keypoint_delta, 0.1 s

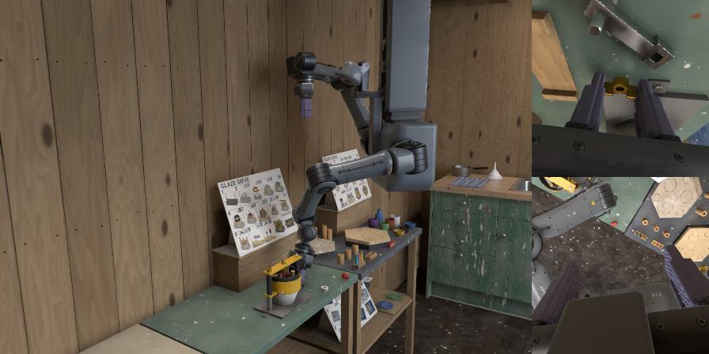R 160 81 1817, 0 100 0, -4 0 100, 94. L 97 750 1686, -28 91 -29, 71 0 -70, 35. Base. Camera 774, 0 18 98, 100 2 0

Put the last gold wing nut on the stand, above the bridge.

R500500500 L506474508476500524525500476 B500500500
